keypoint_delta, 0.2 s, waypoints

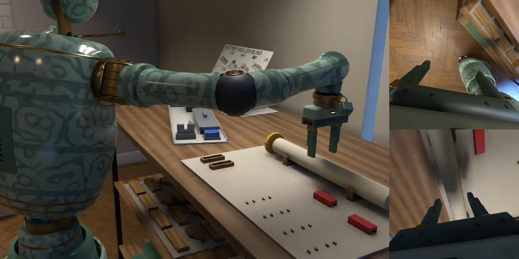R 329 356 955, 1 100 0, -90 1 -43, 62. L -536 314 1543, 0 100 0, 81 0 -58, 110. Base. Camera 442, 0 30 95, 100 1 0

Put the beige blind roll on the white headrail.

R501527496499501500499501501 L500500500 B500500500
